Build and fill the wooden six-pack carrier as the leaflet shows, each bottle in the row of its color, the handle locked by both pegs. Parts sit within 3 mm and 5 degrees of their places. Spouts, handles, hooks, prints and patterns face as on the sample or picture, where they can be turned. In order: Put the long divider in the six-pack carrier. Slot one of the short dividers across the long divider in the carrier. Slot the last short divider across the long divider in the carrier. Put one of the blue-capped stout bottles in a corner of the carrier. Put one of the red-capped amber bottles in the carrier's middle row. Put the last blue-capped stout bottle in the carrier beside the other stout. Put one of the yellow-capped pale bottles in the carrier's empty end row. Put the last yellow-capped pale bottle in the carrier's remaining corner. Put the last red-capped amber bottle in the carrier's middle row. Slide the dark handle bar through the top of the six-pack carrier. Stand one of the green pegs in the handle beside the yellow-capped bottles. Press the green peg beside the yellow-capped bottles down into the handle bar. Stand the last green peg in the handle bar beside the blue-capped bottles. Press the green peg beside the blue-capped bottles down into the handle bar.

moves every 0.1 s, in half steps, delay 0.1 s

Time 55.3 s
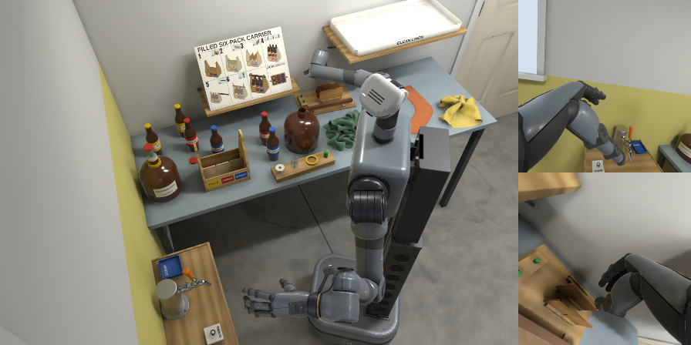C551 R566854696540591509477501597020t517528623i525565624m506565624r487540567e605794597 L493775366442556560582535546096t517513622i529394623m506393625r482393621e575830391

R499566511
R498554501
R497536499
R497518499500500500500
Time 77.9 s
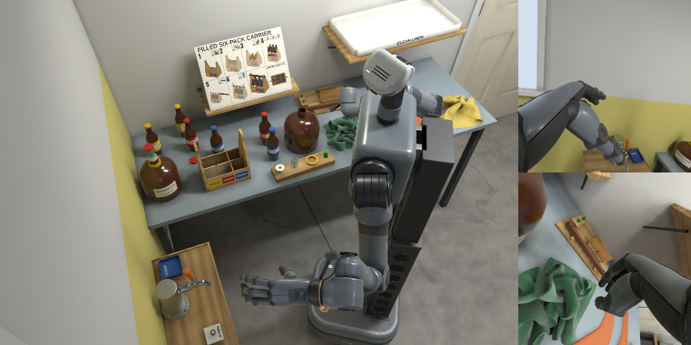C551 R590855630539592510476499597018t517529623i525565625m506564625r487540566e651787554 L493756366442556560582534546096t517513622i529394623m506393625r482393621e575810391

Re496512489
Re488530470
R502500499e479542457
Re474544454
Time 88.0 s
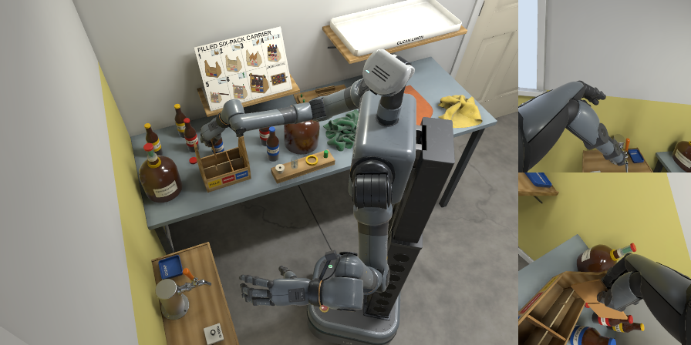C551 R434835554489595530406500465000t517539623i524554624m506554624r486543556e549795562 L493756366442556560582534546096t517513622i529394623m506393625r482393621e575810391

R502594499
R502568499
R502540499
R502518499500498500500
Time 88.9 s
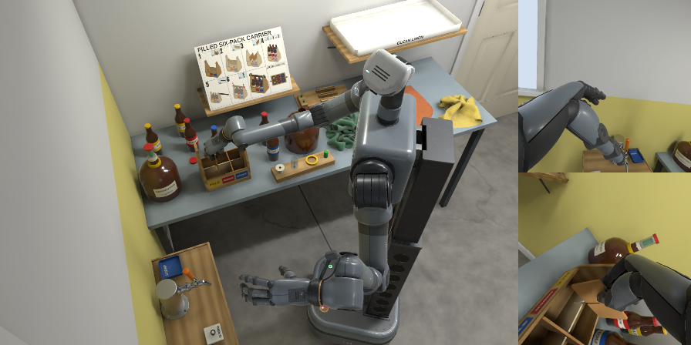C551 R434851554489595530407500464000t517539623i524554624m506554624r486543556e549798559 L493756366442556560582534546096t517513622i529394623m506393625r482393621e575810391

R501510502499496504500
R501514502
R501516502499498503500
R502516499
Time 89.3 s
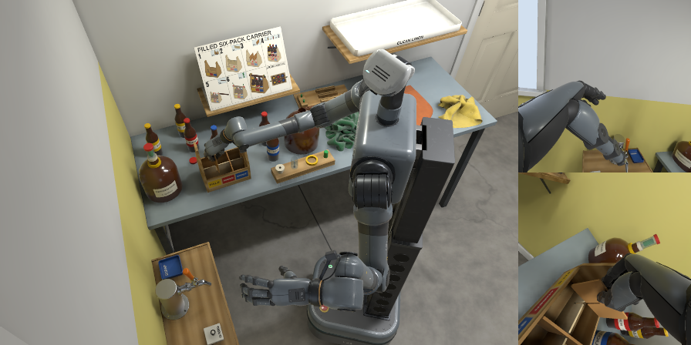C551 R434853554486595530407498463000t517539623i524554624m506554624r486543556e550798559 L493756366442556560582534546096t517513622i529394623m506393625r482393621e575810391

R502514499503498501500
R501512497507500502500
R501512497510500503500
R501510496510500503500
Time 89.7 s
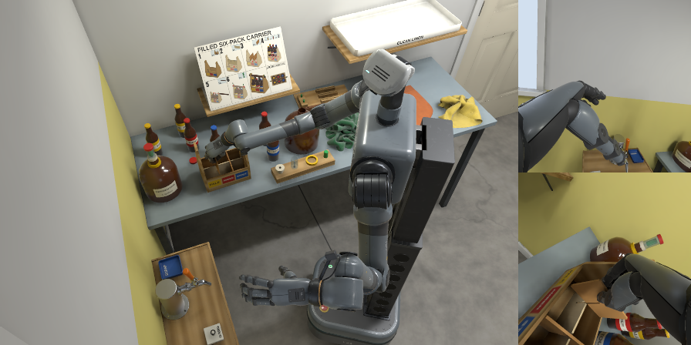C551 R434857554484593533408498462000t517539623i524554624m506554624r486543556e551799558 L493756366442556560582534546096t517513622i529394623m506393625r482393621e575810391

R501508496508500504500
R501510497505500502500
R501512497
R502508499
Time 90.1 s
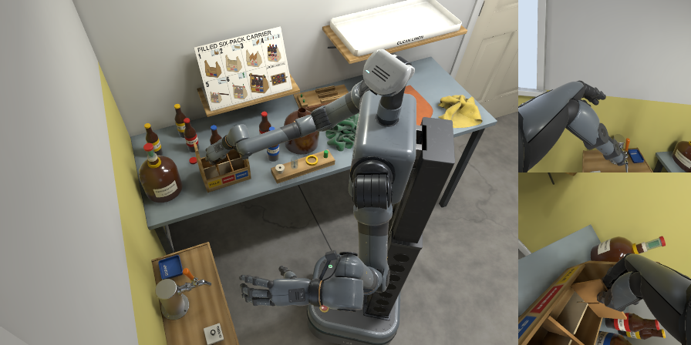C551 R434859553483591537408498462000t517539623i524554624m506554624r486543556e551800556 L493756366442556560582534546096t517513622i529394623m506393625r482393621e575810391

hold
hold
hold
hold
R500510500
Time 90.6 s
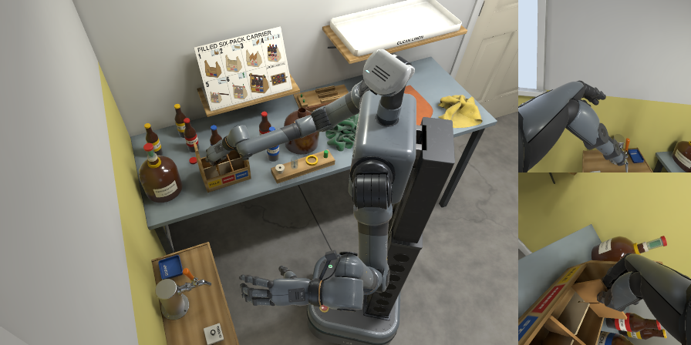C551 R434859553483591537408498462000t517539623i524554624m506554624r486543556e551800556 L493756366442556560582534546096t517513622i529394623m506393625r482393621e575810391

R500522500
R502534499
R501540497
R499544498
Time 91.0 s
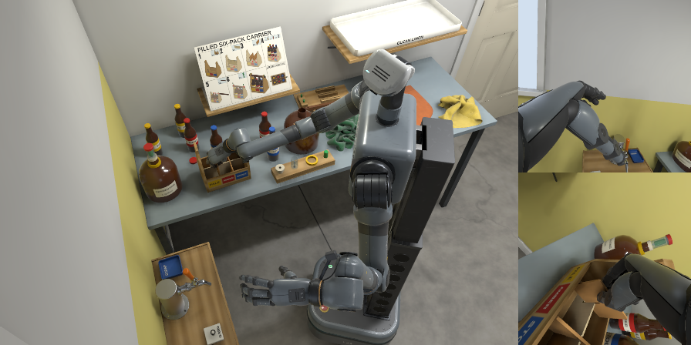C551 R435864553483591537408498462000t517539623i524554624m506554624r486543556e551800555 L493756366442556560582534546096t517513622i529394623m506393625r482393621e575810391

R500542500
R500538500
R502532499
R501524497
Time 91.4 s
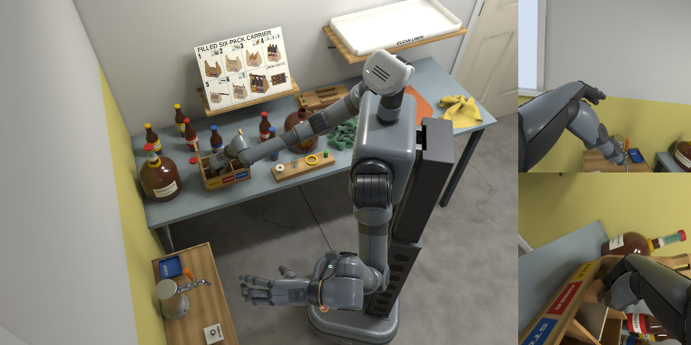C551 R435874553483591537408498462000t517539623i524554624m506554624r486543556e548800550 L493756366442556560582534546096t517513622i529394623m506393625r482393621e575810391

R500518500
R500510500
hold
R503504501502500499500
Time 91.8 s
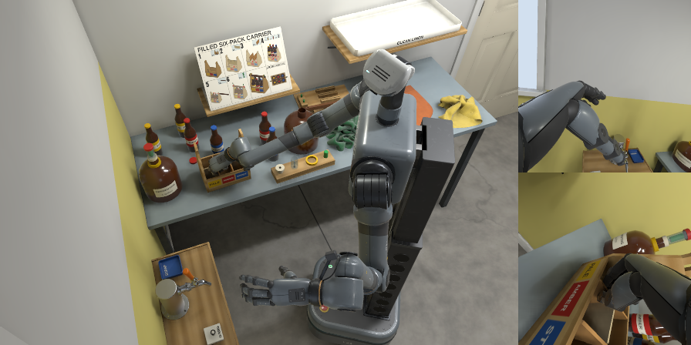C551 R434876553482591537408498461000t517539623i524554624m506554624r486543556e547800548 L493756366442556560582535546096t517513622i529394623m506393625r482393621e575810391

hold
R500504500
hold
hold
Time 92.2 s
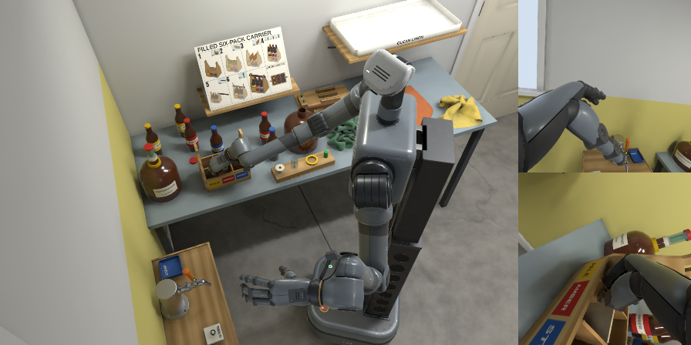C551 R434876553482591538408498461000t517539623i524554624m506554624r486543556e547800548 L493756366442556560582535546096t517513622i529394623m506393625r482393621e575810391

hold
Rt502508498i500495499m500497499
Rt500499500i500499500m500499500
Ri500501500m500501500
Rt500499500i500502500m500502500
Rt500499500i500503500m500503500
Rt500498500i500503500m500503500
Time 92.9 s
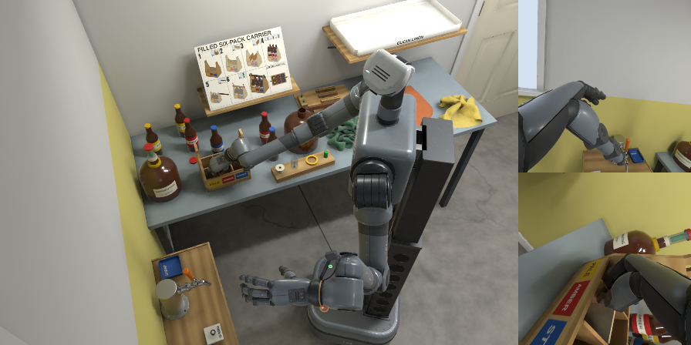C551 R434876553483591538408498461004t516536624i524557625m506557624r486543556e547800548 L493756366442556560582534546096t517513622i529394623m506393625r482393621e575810391

Rt500493500i501507500m500507500r500499504
R500498500r500497506
Rr500497507
Ri500502500m500502500r500499505
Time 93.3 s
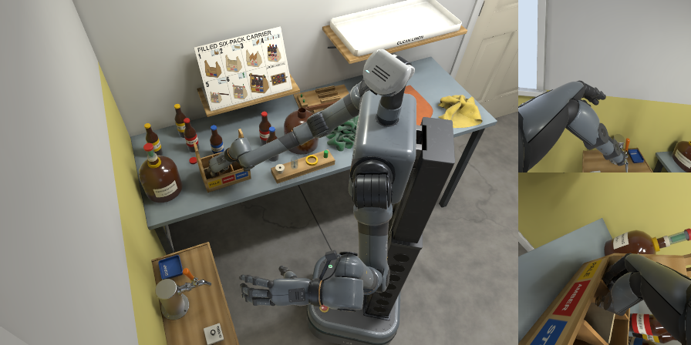C551 R435876553483591538408498461016t516530624i525563625m506563624r487541561e547800548 L493756366442556560582534546096t517513622i529394623m506393625r482393621e575810391

Rr500500504
hold
Rr500500502
Rt501500500
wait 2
R500486500t500494500i501506500m500506500
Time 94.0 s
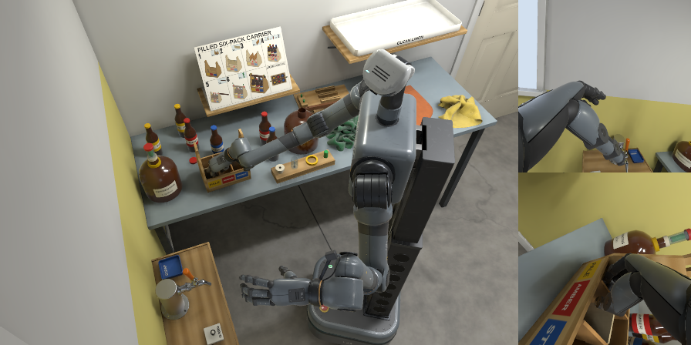C551 R434876553483591538408498461018t517530624i525564625m506564624r487540567e547800548 L493756366442556560582534546096t517513622i529394623m506393625r482393621e575810391

R501470502t500489500i501511500m500511500
R500444506498500501500t500488500i501512500m500512500
R501422515
R498410530497500503500m500503500e520490557
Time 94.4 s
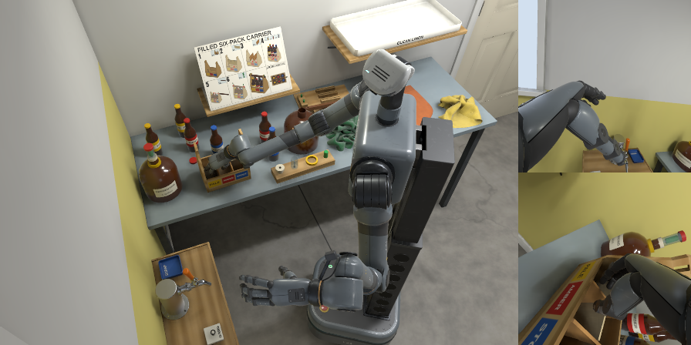C551 R434868553482591537408498461040t517519624i526575625m506575624r487540567e551801554 L493756366442556560582534546096t517513622i529394623m506393625r482393621e575810391

R497406547495500504500
R497412565493498505500
R494418574490498508500
R493424583490498508500
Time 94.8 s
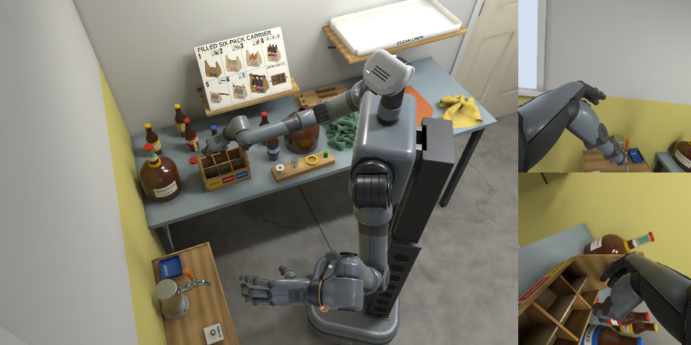C551 R434851562480592534408494461044t517517624i526577625m506577624r487540567e553797564 L493756366442556560582534546096t517513622i529394623m506393625r482393621e575810391

R493430585490498508500
R495436591490498508500
R494448591488498508500
R494482587490498508500
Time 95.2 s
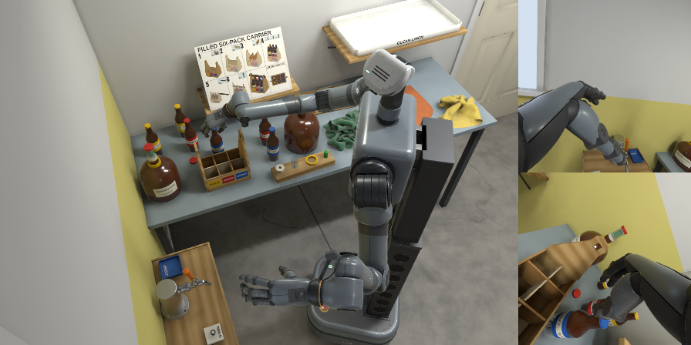C551 R432836580474593526409486461044t517517624i526577625m506577624r487540567e555790575 L493756366442556560582535546096t517513622i529394623m506393625r482393621e575810391

R495516572492500507500
R497532541495500504500
R499530515
R500520500
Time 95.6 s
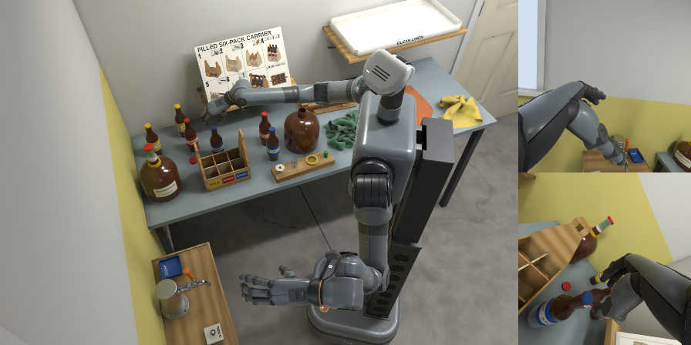C551 R431836595469593520410479461044t517517624i526577625m506577624r487540567e553785578 L493756366442556560582535546096t517513622i529394623m506393625r482393621e575811391

hold
hold
hold
hold
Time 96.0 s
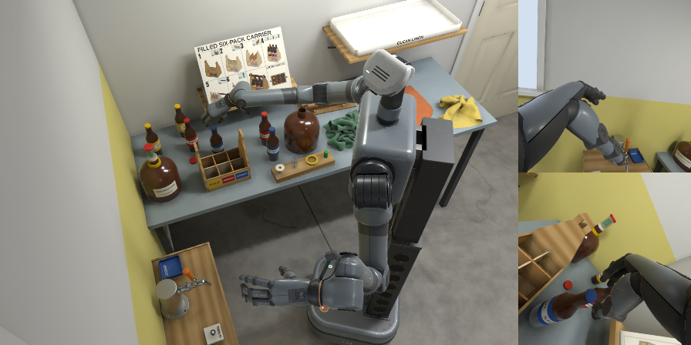C551 R431839595469593521410479461044t517517624i526577625m506577624r487540567e552786577 L493756366442556560582534546096t517513622i529394623m506393625r482393621e575810391

hold
hold
R501510497t500504500i500497500m500497500
R501520496501500502500t500506500i500495500m500495500
R501534496i500495500
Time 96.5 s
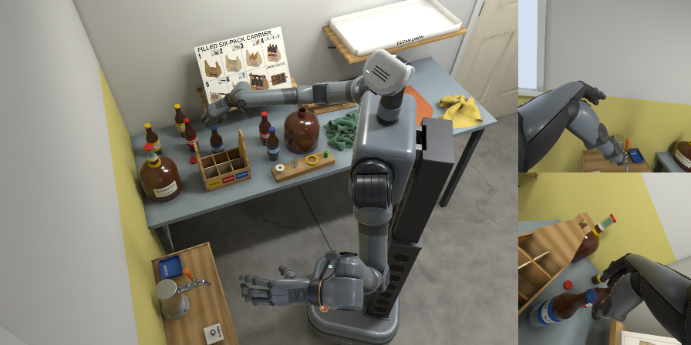C551 R431839595469593521410479461043t517517624i526577625m506576624r487540567e552786577 L493756366442556560582534546096t517513622i529394623m506393625r482393621e575810391

R500542500t500504500i500495500m500495500
R500538500t500504500i500495500m500495500
R500528500t500504500i500495500m500495500
R500514500t500504500i499495500m500495500
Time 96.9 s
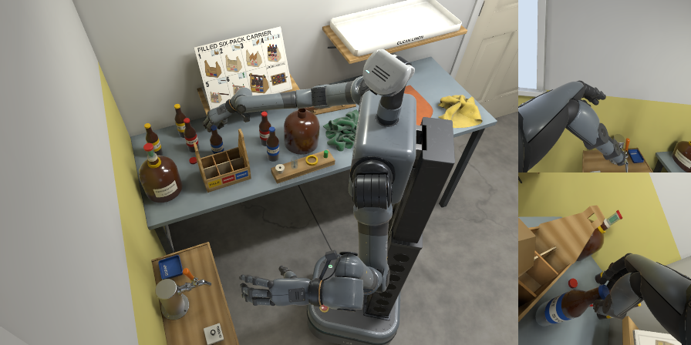C551 R431848594468593521411478461029t517524624i526569625m506569624r487540567e550787574 L493756366442556560582534546096t517513622i529394623m506393625r482393621e575810391

Rt500504500i499495500m500501500
Rt500504500i499494500m500502500
Rt500504499i500497499m500496499
Rt501514496i499492497m500491497r500500498
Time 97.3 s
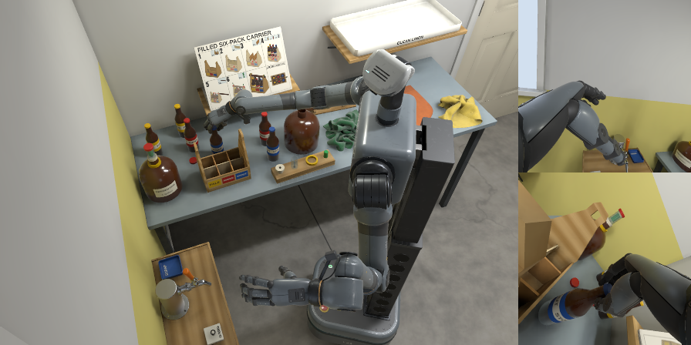C551 R431849594468593521411478461024t517527624i525566625m506569625r487540567e550787574 L493756366442556560582534546096t517513622i529394623m506393625r482393621e575810391

Rt502515495m500491497r500500497
Rt502518494i499491497m500492497r500500497
Rt502518494i499490497m500492497r500500497
Rt502519494i499489497m500491497r500500497
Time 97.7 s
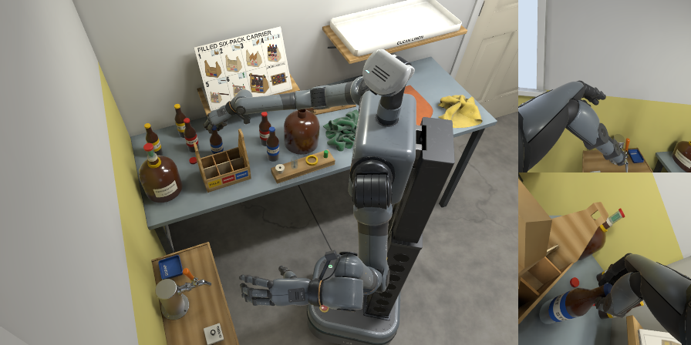C551 R431849594469593521411478461020t517529623i525565624m506566624r487540564e550787574 L493756366442556560582534546096t517513622i529394623m506393625r482393621e575810391

Rt502519494m500490497r500500497
Rt502520494i499488497r500500497
Rr500500497
R500498500
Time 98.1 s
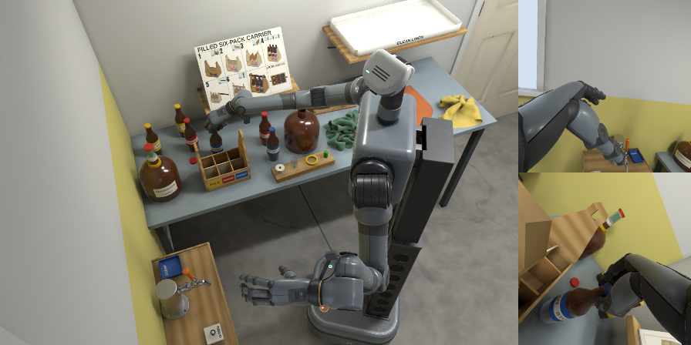C551 R431849594468593521411478461019t517529623i525564625m506565624r487540560e550787574 L493756366442556560582534546096t517513622i529394623m506393625r482393621e575810391

R500488500i499489496r500501498
R500470500
R500436500t503523492i499489496r500501499
R502408499t503526491i499488496m500489496r500501499
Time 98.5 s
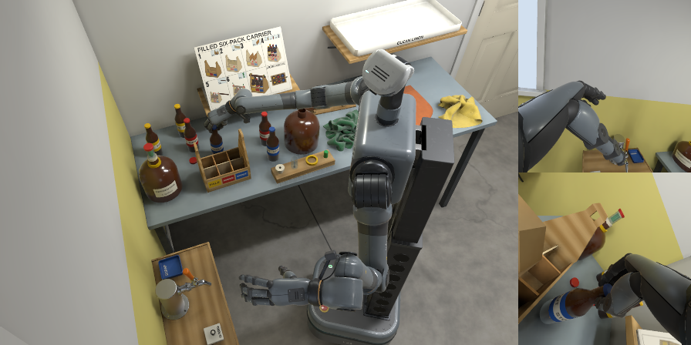C551 R431847595469593521410479461020t517528623i525564624m506565624r487541557e551787575 L493756366442556560582534546096t517513622i529394623m506393625r482393621e575811391

R507390495500508500500t503528489i499487495m500489495r500502499
R509386490500516500500t503529489i499485495m500487495
R511398488500526500500
R514418485500534500500
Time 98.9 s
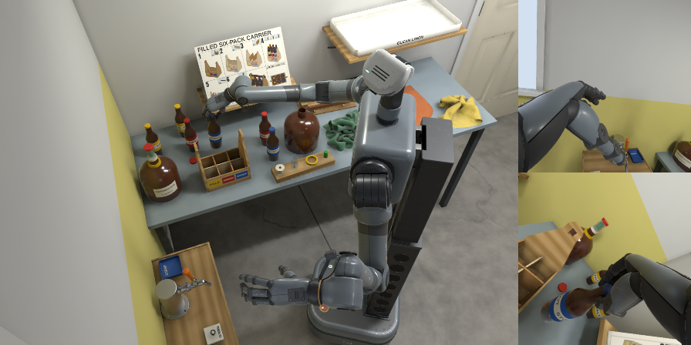C551 R432824594471593523408479468019t517529623i525564624m506564624r486543556e556786580 L493756366442556560582535546096t517513622i529394623m506393625r482393621e575810391

R514436485501538502500
R514450485499538503500
R516466484498538501500
R516474484500538500500
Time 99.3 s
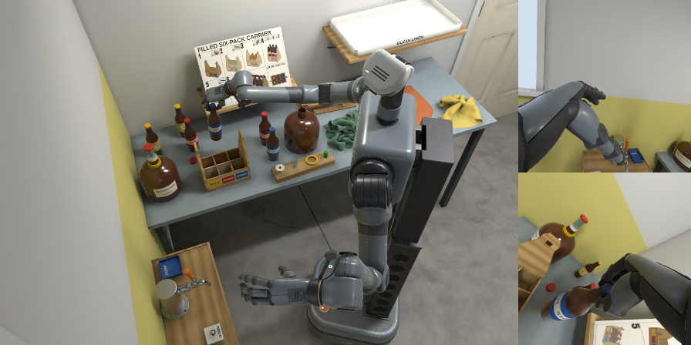C551 R435812591477593529403478491019t517528623i525563624m506564624r486543556e557788579 L493756366442556560582534546096t517513622i529394623m506393625r482393621e575810391

R515480482502538499500
R513484483500538500500
R514486485500538500500
R514488485500538500500
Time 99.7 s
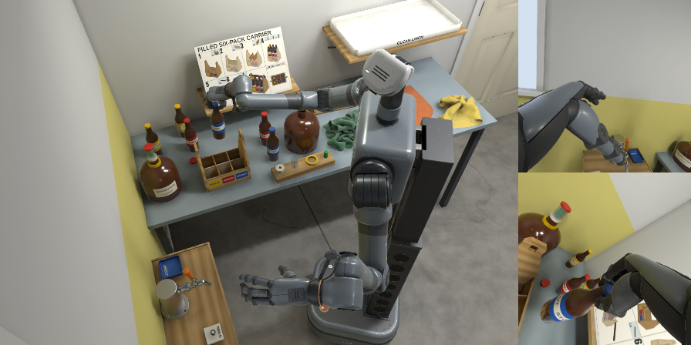C551 R438808588487593535405478523019t517528623i525563624m506564624r486543556e554792572 L493756366442556560582534546096t517513622i529394623m506393625r482393621e575810391

R516492484500538500500
R516492484502538499500
R514492485501538497500
R514492485499538498500
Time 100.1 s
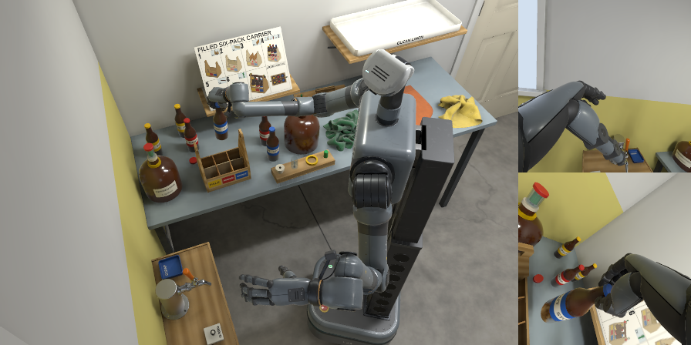C551 R442807585498593538415478549019t517528623i525563624m506564624r486543556e549793566 L493756366442556560582534546096t517513622i529394623m506393625r482393621e575810391

R514494485500538500500
R514498485500538500500
R512500487500536500500
R512504487502532499500
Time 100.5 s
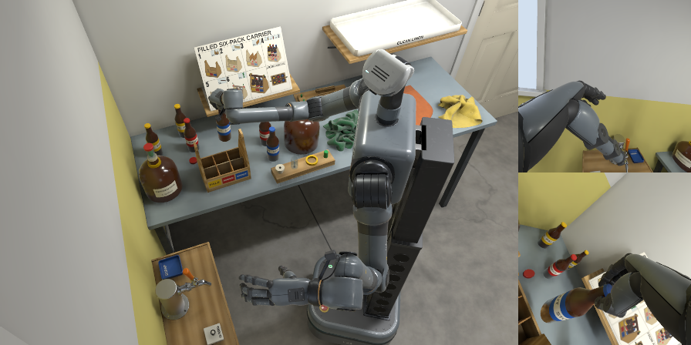C551 R445807582508593536433478571019t517528623i525563624m506564624r486543556e543791559 L493756366442556560582534546096t517513622i529394623m506393625r482393621e575810391

R509508490502522499500
R506510494500512500500
R503504497
R502498499500502500500
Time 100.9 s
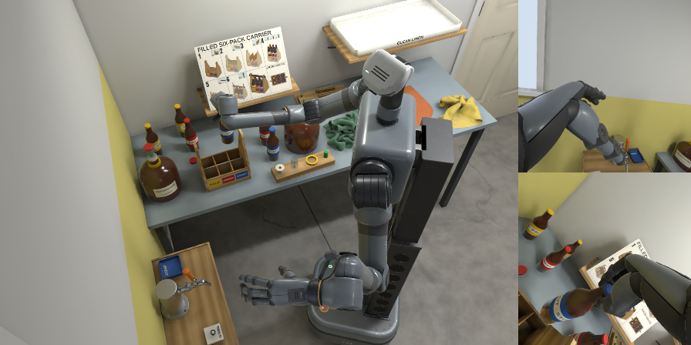C551 R446809581513593535443478579019t517528623i525563624m506564624r486543556e541791557 L493756366442556560582534546096t517513622i529394623m506393625r482393621e575811391

hold
hold
hold
hold
